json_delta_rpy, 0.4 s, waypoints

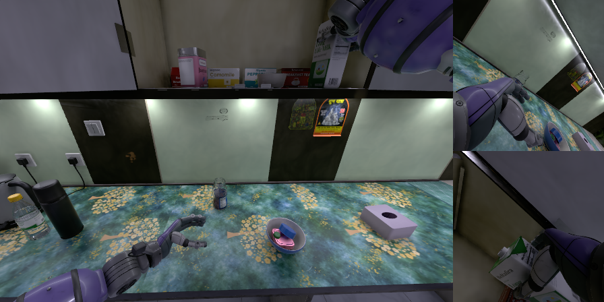R 703 -358 1543, 99 0 -13, 0 -100 0, 83, tips 15 -2 124, 21 96 125, 4 96 125, -12 97 122. L 507 69 969, 14 -97 -21, -99 -14 0, 78, tips 15 0 124, 21 -93 125, 4 -93 125, -12 -94 122. Camera 150 -3 1412, 92 -2 -40, -3 -100 0

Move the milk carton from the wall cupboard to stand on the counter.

{"right": {"position": {"x": 20.0, "y": 1.5, "z": 0.0}, "rotation": {"roll": 0.0, "pitch": -0.2, "yaw": -0.1}, "thumb": {"thumb_x": 0.2, "thumb_y": -0.2, "thumb_z": -0.2}, "index": {"index_x": 0.0, "index_y": -0.2, "index_z": -0.3}, "middle": {"middle_x": 0.0, "middle_y": 0.1, "middle_z": 0.0}, "ring": {"ring_x": 0.0, "ring_y": -0.2, "ring_z": 0.0}}, "left": {"position": {"x": 0.9, "y": 0.5, "z": 0.2}, "thumb": {"thumb_x": 0.1, "thumb_y": 0.3, "thumb_z": 0.0}, "middle": {"middle_x": 0.0, "middle_y": -0.2, "middle_z": 0.0}, "ring": {"ring_x": -0.1, "ring_y": -0.5, "ring_z": 0.0}}}
